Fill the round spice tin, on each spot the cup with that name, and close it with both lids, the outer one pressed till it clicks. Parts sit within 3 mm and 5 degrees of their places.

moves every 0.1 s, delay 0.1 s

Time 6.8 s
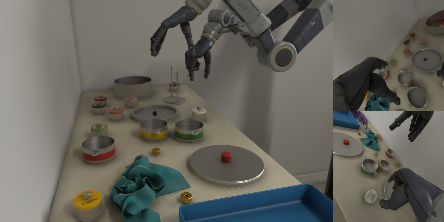C519 R529557507497600498422497437036t515511624i515581625m506544574r490540566l479539560e600524582 L505526468497600501598503480096t515512623i521394624m504394625r487393622l472396602e585531468

R502543501t500510500i500494500e509512498
R502538500t500508500i500496500
R501527501t500500499i500496500l500500499
R501516501t501511498i501484497m500500498r500500498l500500498
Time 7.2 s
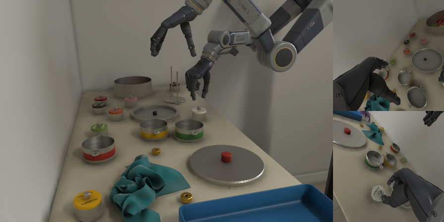C519 R529577507497600498422497437019t515523624i516571625m506544574r490540566l479539560e605530582 L505526468497600501598503480096t515512623i521394624m504394625r487393622l472396602e585531468

R501506501t500502500i500498500m500500501r500500499l501500500
R502501501t501513497i501490497m500500499r500500498l501500499
Rt499496501i499507501m500500501r500500501l500500501
hold
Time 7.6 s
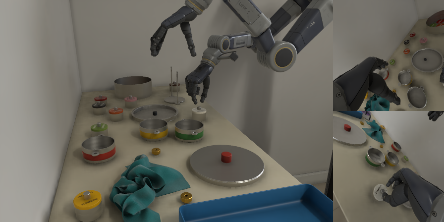C519 R529578507497600498422496437006t516531623i516562623m506543573r490540565l479539559e605531581 L505526468497600501598503480096t515512623i521394624m504394625r487393622l472396602e585531468

Rt499493502i499507502
hold
R501500500t500505500i499497500
R502506500t501507500i500495500
R502511500t500506500i500495500
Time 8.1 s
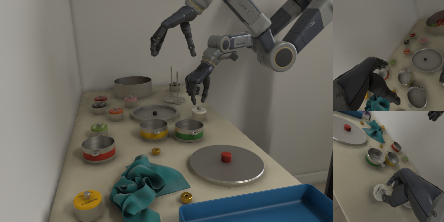C519 R529579507497600498422496438015t515525624i515568625m506543574r490540566l478539560e605531581 L505526468497600501598503480096t515512623i521394624m504394625r487393622l472396602e585531468

R502511500t500504500i500495500
R502507500t500504500i501495500
Rt500504500i501495500
R501500501t500504500i501495500
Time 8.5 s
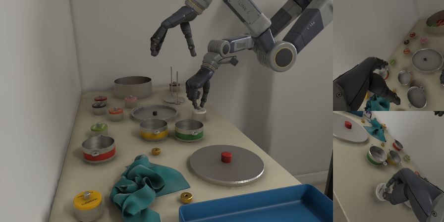C519 R530583506497600498422497437004t515533625i516561626m506543574r490540566l478539560e606532580 L505526468497600501598503480096t515512623i521394624m504394625r487393622l472396602e585531468

Rt499500500i500495500
Rt500503499i500497499
Rt501508497i501494497m500500498r500500497l501500498
Rt501509497m500500497
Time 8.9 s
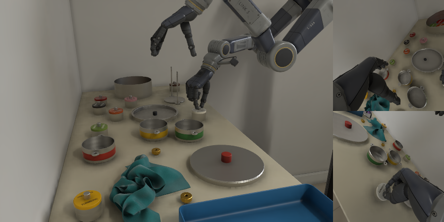C519 R529583506497600498422496437002t515533625i516559626m506543574r490540566l478539560e606532580 L505526468497600501598503480096t515512623i521394624m504394625r487393622l472396602e585531468

Rt501509498i501493498m500500497r500500497l501500497
Rm500500497r500500497
Rm500500497r500500497l500500498
Rt500507498m500500497r500500497l500500498
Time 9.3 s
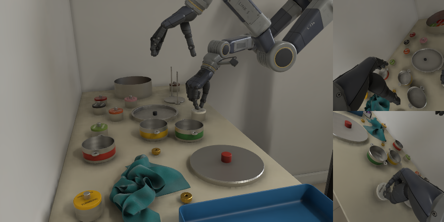C519 R529583507497600498422496437001t515535624i516559625m506544571r490540563l479539557e606532580 L505526468497600501598503480096t515512623i521394624m504394625r487393622l472396602e585531468

R501493501
R501483501m500500497r500501498l501501498
R501470501
R502458500
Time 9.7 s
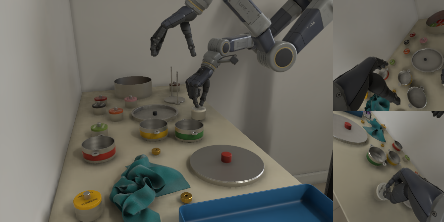C519 R529579507497600498422496438001t515535624i516559626m506544567r490540559l479540554e605530581 L505526468497600501598503480096t515512623i521394624m504394625r487393622l472396602e585531468

R502451500m500501498r500501498l500501499e488485504
R501449501e486482503
R500456502e488484501
R500467501e491487499
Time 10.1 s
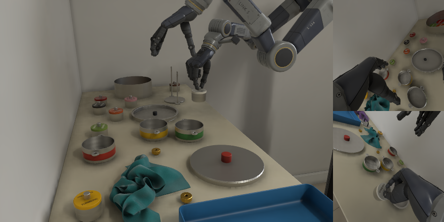C519 R529558507497600498422496438002t515535624i516559626m506545565r490541558l479541553e600524583 L505526468497600501598503480096t515512623i521394624m504394625r487393622l472396602e585531468

R501480501e494492499
Re497496499
hold
hold
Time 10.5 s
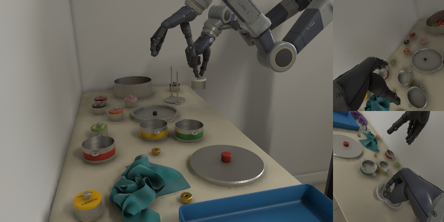C519 R529551507497600498422496438002t515535624i516559626m506545564r490541558l479541553e599522583 L505526468497600501598503480096t515512623i521394624m504394625r487393622l472396602e585531468

B502501502
B508504509
R501499500 B518509519
B527513529
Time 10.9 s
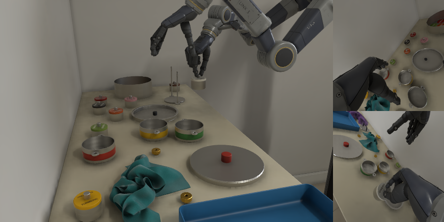C519 R528551504497600498423496436002t515535624i516559626m506545564r490541558l479541553e593522580 L505526465496600501598504482096t515512623i521394624m504394625r487393622l472396602e583531465

B535517537
B541521543
B545524548
B547526551
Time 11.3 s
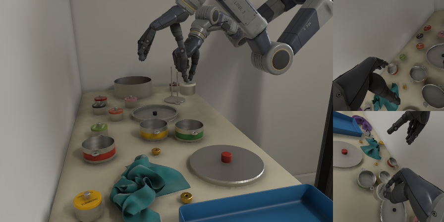C519 R515552486498600497430496429002t515535624i516559626m506545564r490541558l479541553e576522569 L496527445497600500600503492096t515512623i521394624m504394625r487393622l472396602e575531454

B548526553
B548525552
B545524549
B541521544
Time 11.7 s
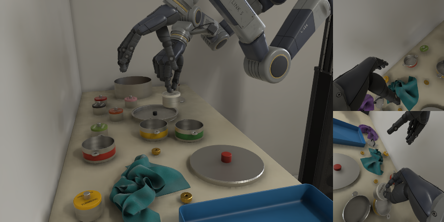C519 R500551450498600497444497418002t515535624i516559626m506545564r490541558l479541553e541522540 L488527406497600500599503509096t515512623i521394624m504394625r487393622l472396602e564531427

B535518538
B528514530
B519510521
B510505511
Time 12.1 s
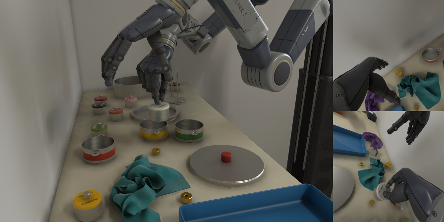C519 R493552429498600497452497412002t515535624i516559626m506545564r490541558l479541553e529522526 L486527384497600500598503519096t515512623i521394624m504394625r487393622l472396602e560531415

hold
Rt502507498r499501500l500500499
hold
hold
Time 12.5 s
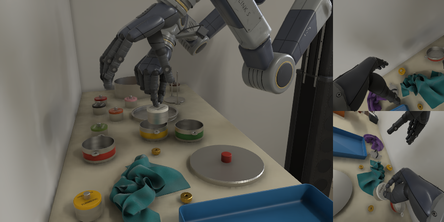C519 R493551426498600497454496412002t515535624i516559626m506545564r490542558l479541552e526522523 L487526381496600500598504521096t515512623i521394624m504394625r487393622l472396602e560531413

hold
hold
hold
hold
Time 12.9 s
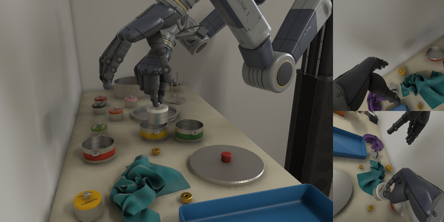C519 R493552425498600497454497411002t516535625i516559626m506545564r490542558l478541552e526522523 L486527380497600500598503521096t515512623i521394624m504394625r487393622l472396602e560531412

hold
hold
R498500513500501500500
R496500527500502500500
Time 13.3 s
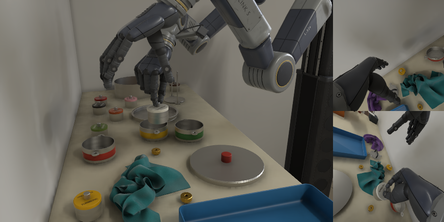C519 R493551426498600497454496412002t516535625i516559626m506545564r490542558l478541552e526523524 L487526381497600500598503521096t515512623i521394624m504394625r487393622l472396602e560531412

R493501542500504500500
R491501551500506500500
R491502556500508500500
R491502556500509500500e511517537
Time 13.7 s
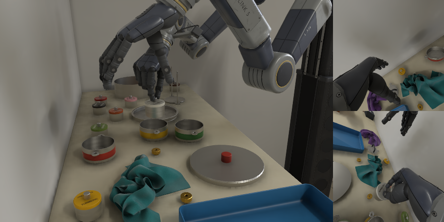C519 R489552444498600497447496415002t516535625i516559626m506545564r490542558l478541552e530532539 L486526381497600500598503521096t515512623i521394624m504394625r487393622l472396602e560531412

R491502555500509500500
R490502555501509500500t500507498
R490502555501509499500
R490502556501509499500
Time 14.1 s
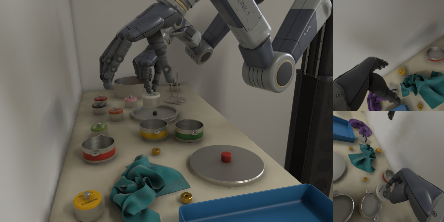C519 R485553468497600497436496423002t516535625i516559626m506545564r490542558l478541552e538539553 L487526381497600500598503521096t515512623i521394624m504394625r487393622l472396602e560531412

R490502556500510500500 L501499501
R490502555500510500500e521510522
R491502555501510500500e520508520
R491502555501511500500e520508516
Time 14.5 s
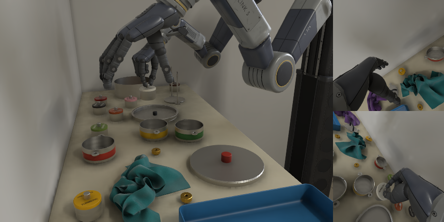C519 R482554489497600497426496432002t515535624i516559626m506545564r490542558l478541552e546543560 L486526381497600500598503521096t515512623i521394624m504394625r487393622l472396602e560531412

R490502554500511500500e519507513
R490502554500511500500
R491502555501511500500
R491502555501510500500
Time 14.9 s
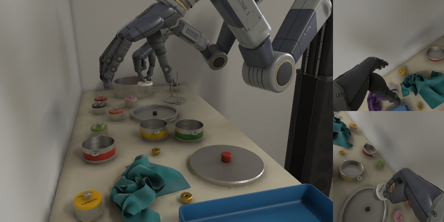C519 R478555513497600497416496445002t515535624i516559626m506545564r490542558l478541552e555547566 L486526381497600500598503521096t515512623i521394624m504394625r487393622l472396602e559531412

R490502554500510500500
R490502554500511500500
R490502555501511500500
R491502555501511500500e503496512
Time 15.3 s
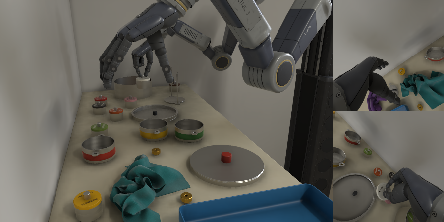C519 R473557540496600498408496461002t515535624i516559626m506545564r490542558l478541552e562548569 L486526381497600500598503521096t515512623i521394624m504394625r487393622l472396602e559531412

R491502554500510500500
R490501554500510500500
R490501555500510500500
R491502554500510500500
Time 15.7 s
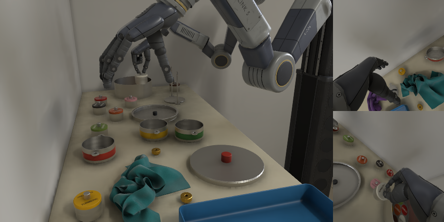C519 R469558564497600499403496476002t515535624i516559626m506545564r490542558l478541552e562546575 L486526381497600500598503521096t515512623i521394624m504394625r487393622l472396602e560531412

R491502554501510500500
R490501554501509500500e494489517
R490501554500508500500e494488518
R491502554500508501500e493487516
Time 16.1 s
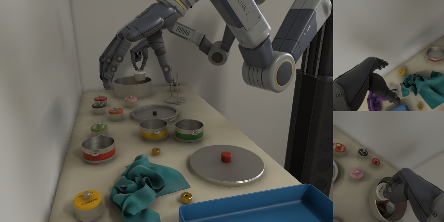C519 R465559585497600499401497488002t515535624i516559626m506545564r490542558l478541552e561543579 L486526381497600500598503521096t515512623i521394624m504394625r487393622l472396602e560531412

R492502552501508501500e492487515
R492501547501507500500
R494500535
R497499521500502501500
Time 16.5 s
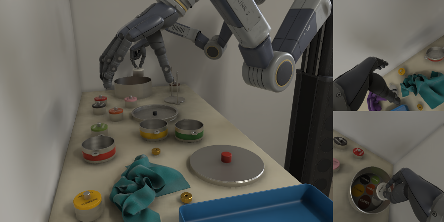C519 R461560610497600500400497500002t515535624i516559626m506545564r490542558l478541552e556536588 L486526381497600499598503521096t515512623i521394624m504394625r487393622l472396602e560531412

R500499509
hold
R501498500501500500500
R501499499
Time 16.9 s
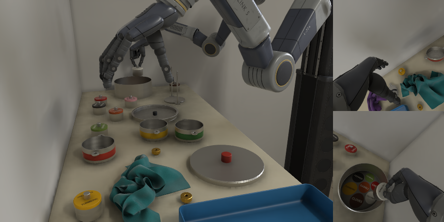C519 R460560614496600499400496501002t515535624i516559626m506545564r490542558l478541552e556535588 L486526381497600499598503521096t515512623i521394624m504394625r487393622l472396602e560531412

hold
hold
hold
hold
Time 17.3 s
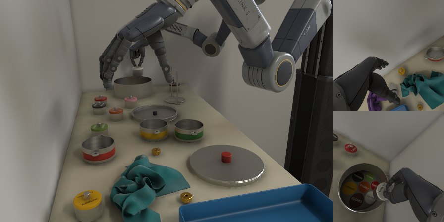C519 R460561613497600500400497501002t515535624i516559626m506545564r490542558l478541552e556535588 L486526381497600499598503521096t515512623i521394624m504394625r487393622l472396602e560531412

R502498499
R502498497
hold
hold
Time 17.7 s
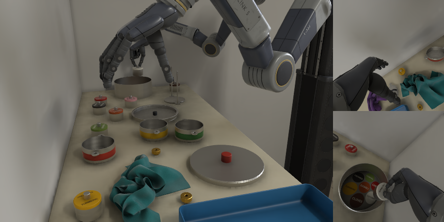C519 R460560613496600500400496501002t515535624i516559626m506545564r490542558l478541552e556535588 L486526381497600499598503521096t515512623i521394624m504394625r487393622l472396602e560531412

Rt499507498i501492498
hold
R502501500
R503510502
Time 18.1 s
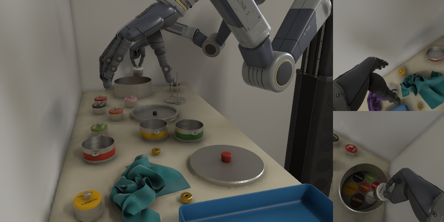C519 R460561613496600500400496501002t514535624i516559626m506545564r490542558l478541552e556536588 L486526381497600499598503521096t515512623i521394624m504394625r487393622l472396602e560531412

R504520503
R503530502
R502535500
R501533499
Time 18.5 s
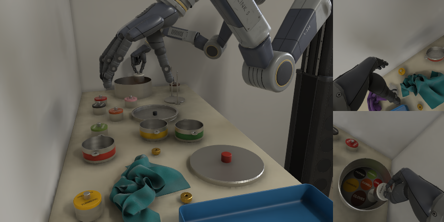C519 R461573614497600500400497501002t514535624i516559626m506545564r490542558l478541552e558539585 L486526381497600499598503521096t515512623i521394624m504394625r487393622l472396602e560531412

R501527499
R501518500t502507498i501492497
R502510499
R502504499
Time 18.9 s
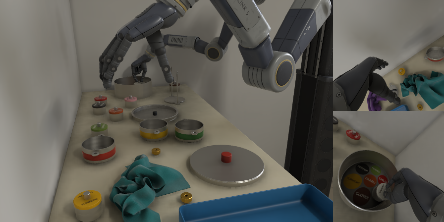C519 R461582614497600500400497501002t514535624i516559626m506545564r490542558l478541552e559540583 L486526381497600499598503521096t515512623i521394624m504394625r487393622l472396602e560531412

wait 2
R501501500
hold
R501500500
Rt501505499i501495499
R501499500500499500500t500501500i500499500
R501498500500498500500t500499500i500501500
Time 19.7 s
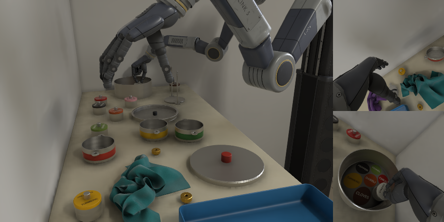C519 R461582614496600500400496501002t515534624i516559625m506545564r490542558l478541552e559540583 L486526381497600500598503521096t515512623i521394624m504394625r487393622l472396602e560531412

R501499500500498500500t500498500i500502500
R501495500500498501500t500497500i499503500
R502484499t500495500i499505500m500500501r500500501l500500501
R501474494500498500500t500492500i499508500m500500502r500498503l500500503
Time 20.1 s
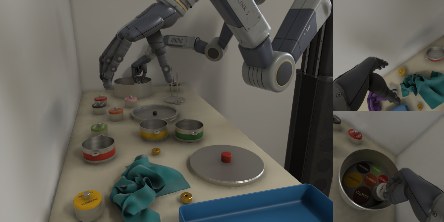C519 R461581614496600500400496498006t514531625i515562626m506545564r490542558l478541552e559540584 L486526381497600499598503521096t515512623i521394624m504394625r487393622l472396602e559531412

R499472478500494500500m500498505r500498504l500499503e498496504
R496476461500490500500m500499504r501498504
R495486450500488500500t501499500r501499503l501498504
R495495445500486500500m500500502r500500502
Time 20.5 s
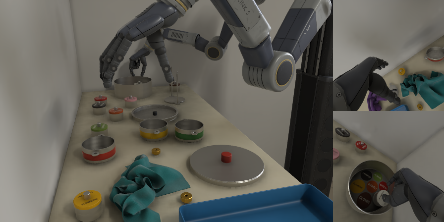C519 R460570602496600500401496488016t514524625i515569626m507543569r490540562l478540555e558540583 L486526381497600499598503521096t515512623i521394624m504394625r487393622l472396602e560531412

R495500445500485499500m500500502r500500502l501499504
R495499446499485500500m500500502r500500502l500500502
R495499445499484500500m500500502r500500502
R495500445500483500500m500500502
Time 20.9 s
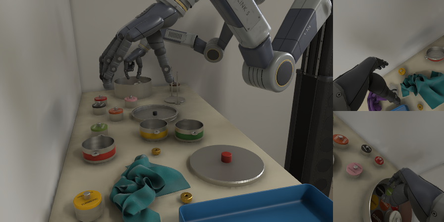C519 R457570581496600499405496469017t515524625i515569626m507543571r490540565l479539559e556541580 L486526381497600500598503521096t515512623i521394624m504394625r487393622l472396602e560531412

R494499445500483500500m500500502e485495495
R494499446499483500500m500500502e484494495
R495499446499483500500e482493492
R495499446500484500500e480492490
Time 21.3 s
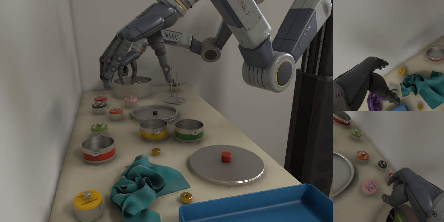C519 R453570557497600498416496446016t515524625i515569626m507543573r490540566l479539560e550539577 L486526381497600499598503521096t515512623i521394624m504394625r487393622l472396602e560531412

R495499446500484501500
R495499446500484500500
R494499446500485500500
R495502447499486500500
